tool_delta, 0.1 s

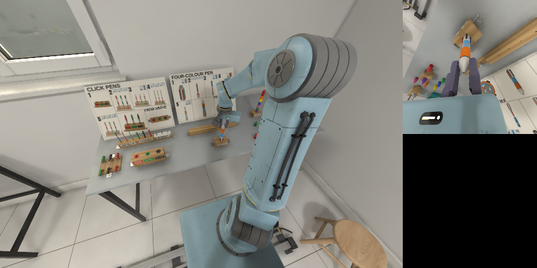R 103 467 499, 0 100 0, -96 0 28, 19. Camera 611, 0 73 68, 100 0 0

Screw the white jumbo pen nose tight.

R496499502500501554481
